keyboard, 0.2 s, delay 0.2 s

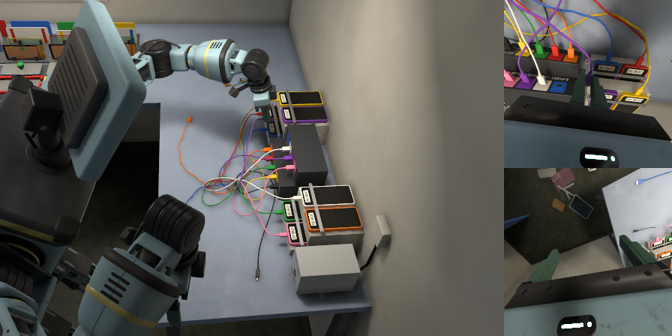R -75 802 413, 0 100 0, 7 0 100, 110. L 121 1039 1159, 25 97 -1, 1 1 100, 11. Base. Camera 1184, 5 74 67, 100 -7 0

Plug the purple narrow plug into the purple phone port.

L> d8 f11 w10 q1 x11
